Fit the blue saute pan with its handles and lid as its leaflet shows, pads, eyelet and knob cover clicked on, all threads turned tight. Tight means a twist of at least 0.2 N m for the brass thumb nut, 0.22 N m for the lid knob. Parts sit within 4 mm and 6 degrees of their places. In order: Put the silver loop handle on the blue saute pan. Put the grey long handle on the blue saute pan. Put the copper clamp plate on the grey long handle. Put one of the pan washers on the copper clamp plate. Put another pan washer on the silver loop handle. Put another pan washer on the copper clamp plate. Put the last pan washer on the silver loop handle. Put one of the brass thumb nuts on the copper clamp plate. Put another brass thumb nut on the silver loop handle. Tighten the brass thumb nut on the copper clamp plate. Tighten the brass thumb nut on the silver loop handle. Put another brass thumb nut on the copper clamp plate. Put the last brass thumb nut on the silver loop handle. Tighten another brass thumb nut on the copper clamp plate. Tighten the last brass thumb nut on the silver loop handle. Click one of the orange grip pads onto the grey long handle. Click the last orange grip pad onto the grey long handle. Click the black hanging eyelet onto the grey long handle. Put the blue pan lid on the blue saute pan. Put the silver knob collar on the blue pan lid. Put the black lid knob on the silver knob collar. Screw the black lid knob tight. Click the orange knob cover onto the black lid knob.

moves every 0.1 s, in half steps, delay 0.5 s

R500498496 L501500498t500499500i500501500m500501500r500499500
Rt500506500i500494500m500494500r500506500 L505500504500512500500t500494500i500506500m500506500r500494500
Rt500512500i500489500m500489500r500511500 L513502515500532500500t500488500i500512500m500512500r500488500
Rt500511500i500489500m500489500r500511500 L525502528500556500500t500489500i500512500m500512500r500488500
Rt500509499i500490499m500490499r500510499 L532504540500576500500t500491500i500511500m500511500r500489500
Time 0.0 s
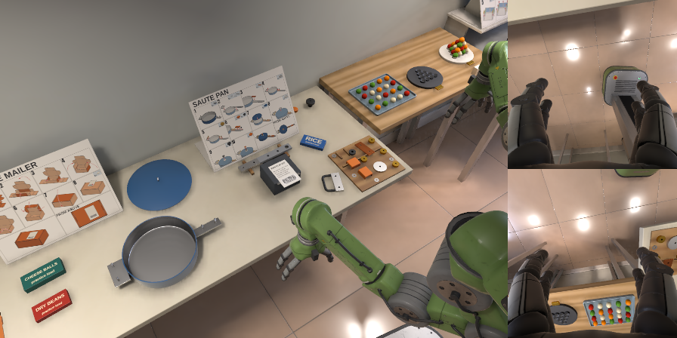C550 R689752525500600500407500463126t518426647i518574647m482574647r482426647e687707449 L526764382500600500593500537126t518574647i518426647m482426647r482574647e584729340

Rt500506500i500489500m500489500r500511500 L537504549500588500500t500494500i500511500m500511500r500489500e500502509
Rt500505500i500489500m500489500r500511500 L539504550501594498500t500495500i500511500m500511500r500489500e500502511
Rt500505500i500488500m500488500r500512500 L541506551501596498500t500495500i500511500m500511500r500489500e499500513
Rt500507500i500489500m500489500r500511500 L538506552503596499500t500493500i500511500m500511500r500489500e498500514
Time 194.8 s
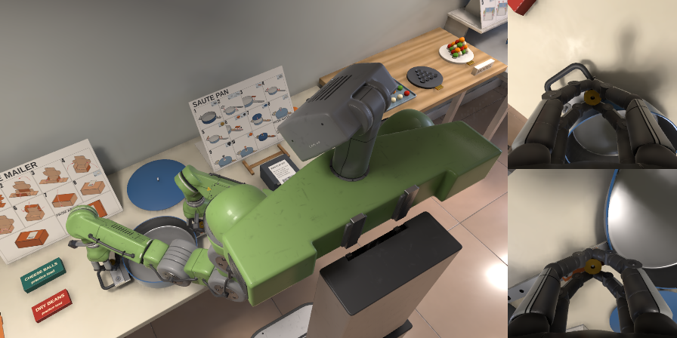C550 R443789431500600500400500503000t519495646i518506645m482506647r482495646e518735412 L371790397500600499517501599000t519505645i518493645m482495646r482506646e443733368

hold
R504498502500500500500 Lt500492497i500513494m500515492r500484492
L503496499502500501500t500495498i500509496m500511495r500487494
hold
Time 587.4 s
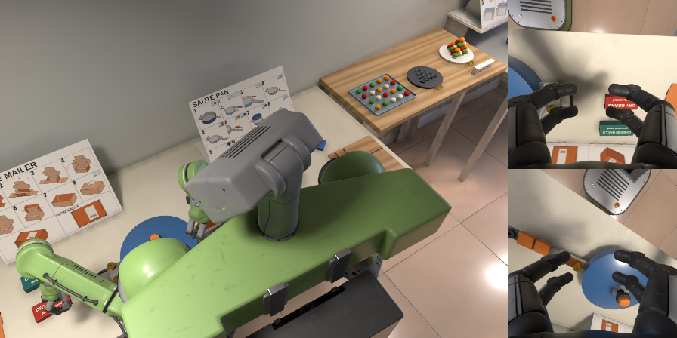C550 R453761412500600500454500411059t518463638i518538638m482538638r482462639e518726380 L361771360500600500415500447041t519528631i518472631m482472630r482528630e429729332

hold
hold
hold
hold
hold
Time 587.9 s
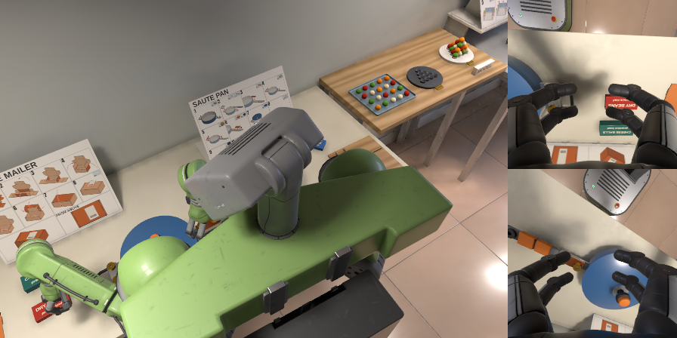C550 R453760411500600500454500411059t518463638i518538638m482538638r482462639e519723379 L361771360500600500415500447041t519528631i518472631m482472630r482528630e430729332

hold
hold
R503500499
hold
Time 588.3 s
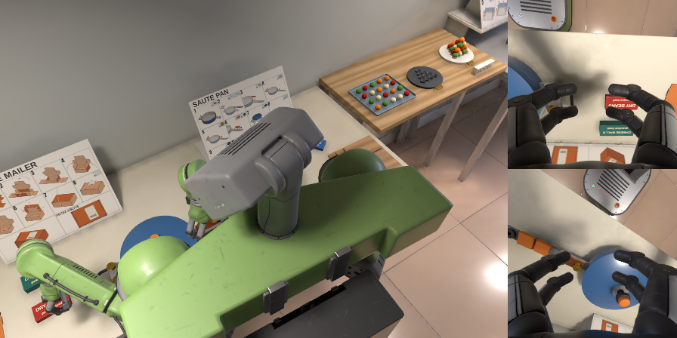C550 R453761412500600500454500411059t518463638i518538639m482538638r482462639e519723379 L361771360500600500415500447041t519528631i518472631m482472630r482528630e430730332

hold
hold
hold
hold
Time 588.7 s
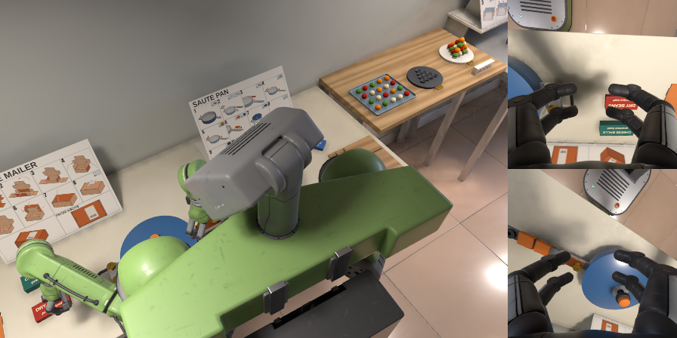C550 R453761411500600500454500411059t518463638i518538638m482538638r482462639e519723379 L361771360500600500415500447041t519528631i518472631m482472630r482528630e430730332

done
